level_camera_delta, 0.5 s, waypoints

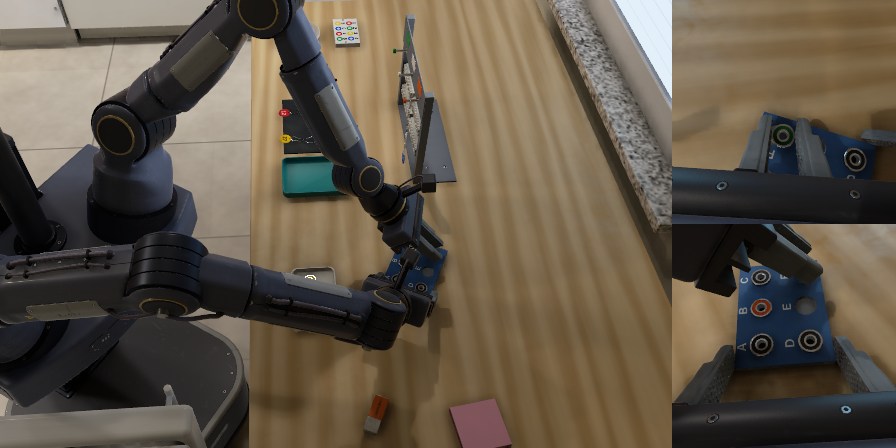R 137 1010 657, 29 67 69, 92 0 -39, 90. L 193 990 730, 66 75 -11, -16 0 -99, 21. Camera 1028, 1 78 62, 100 -1 0

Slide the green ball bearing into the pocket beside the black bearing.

R500500500500500500485 L489503469502500511488
